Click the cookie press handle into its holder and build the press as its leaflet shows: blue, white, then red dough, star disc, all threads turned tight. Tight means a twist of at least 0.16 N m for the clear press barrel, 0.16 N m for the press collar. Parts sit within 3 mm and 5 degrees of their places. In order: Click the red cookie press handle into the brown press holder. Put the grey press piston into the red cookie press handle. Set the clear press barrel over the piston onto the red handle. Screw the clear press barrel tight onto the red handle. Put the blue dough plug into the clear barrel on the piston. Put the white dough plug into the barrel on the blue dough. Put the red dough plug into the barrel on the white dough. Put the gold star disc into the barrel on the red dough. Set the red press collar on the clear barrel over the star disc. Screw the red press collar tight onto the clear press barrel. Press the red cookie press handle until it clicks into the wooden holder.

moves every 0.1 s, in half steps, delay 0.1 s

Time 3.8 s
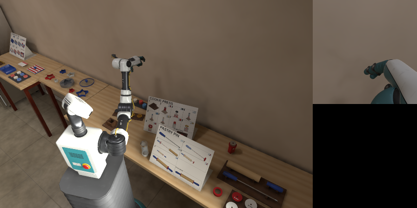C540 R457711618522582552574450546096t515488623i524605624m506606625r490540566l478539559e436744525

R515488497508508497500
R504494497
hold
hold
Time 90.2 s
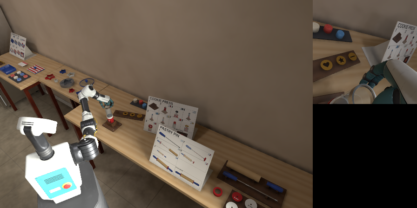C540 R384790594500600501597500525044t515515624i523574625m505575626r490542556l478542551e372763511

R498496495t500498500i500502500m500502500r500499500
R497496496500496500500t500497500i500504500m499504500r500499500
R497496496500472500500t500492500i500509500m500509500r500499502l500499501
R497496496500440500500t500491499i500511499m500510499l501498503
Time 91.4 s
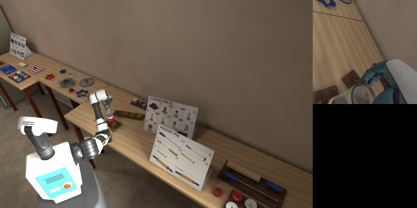C540 R383790594501600500473501596062t515508624i523586625m506585626r490540564l478540558e398783504

R499494497498386504500r500500502
R499494497498390504500l501500501
R497494496501402503500r500500501
R497494496501418503500
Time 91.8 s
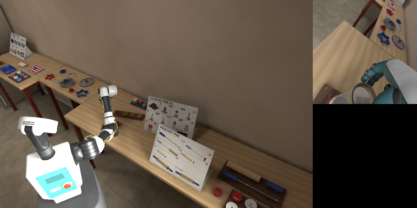C540 R383790594501600500414501550062t515508624i523586625m506585626r490540566l479540559e405771511

R498494495501450503500
R498494495
hold
R500496496500500500500t500505500i500496500m500495500
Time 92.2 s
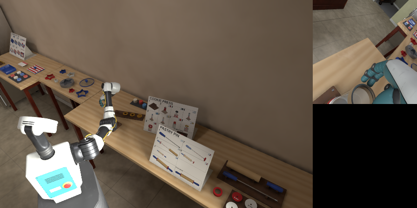C540 R383789593500600501405499530062t515508624i523586625m506585626r490540566l479540560e404765513

Ri500495500
Rm500495500
Rt500504500i500495500m500494500
Rt500504500i500495500m500494500
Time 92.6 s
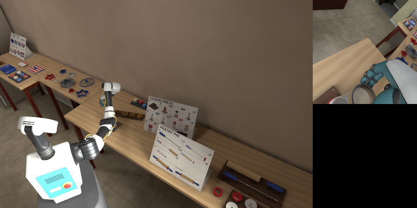C540 R383790594500600500405500530052t515513624i523580626m506579626r490540566l479540560e404765513

Rt500504500i500495500m500494500
Rt500499500i500495500m500500499
Ri500498500m500500499
Rt501515498i500494499m500492497r500500499l500500499
Rt502532493i499487497m500483495r500500497l500500497
R500496496500502500500t504543486i498479494m499478492
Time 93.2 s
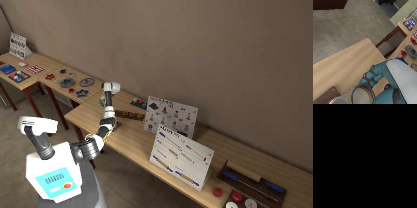C540 R383790594500600500405500530046t515514624i524576625m506577625r490540566l479540559e404765513

R500504496500514500500m499478493r500500497
R499510497500530500500t504542486i497478494m499477492r500500497l501501498
R499512497498550499500l501501498
R499512497498564499500r500500497l501501498
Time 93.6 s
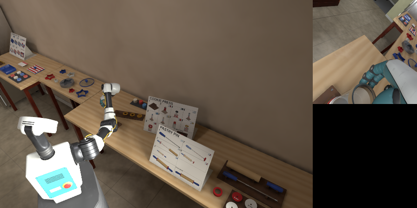C540 R383790594500600501410499543044t515516624i524575625m505576625r490540562l479540556e406770511

R501512498498584499500r500500497l500500498
R501512498498600499500
R502512496498610499500r500501497l500500498
R502512496500610500500
